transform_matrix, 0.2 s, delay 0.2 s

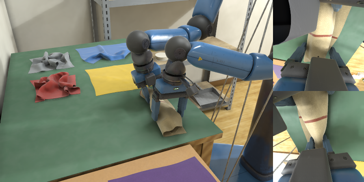R 473 -54 823, -25 1 -97, 97 -3 -25, 30. L 473 67 825, 9 0 -100, -100 3 -9, 83. Base. Camera 808 668 1312, -30 -81 -50, -93 36 -2
right matrix: 0.027 0.969 -0.246 0.473 1.000 -0.026 0.010 -0.054 0.004 -0.246 -0.969 0.823; gripper: 0.030
left matrix: -0.031 -0.995 0.093 0.473 -1.000 0.031 0.000 0.067 -0.003 -0.092 -0.996 0.825; gripper: 0.083
base: 0.000 0.000 0.000

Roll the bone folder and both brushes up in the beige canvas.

right matrix: 0.026 0.969 -0.245 0.473 1.000 -0.024 0.011 -0.054 0.005 -0.245 -0.969 0.823; gripper: 0.024
left matrix: -0.031 -0.999 -0.031 0.475 -1.000 0.031 0.005 0.068 -0.004 0.032 -0.999 0.823; gripper: 0.073
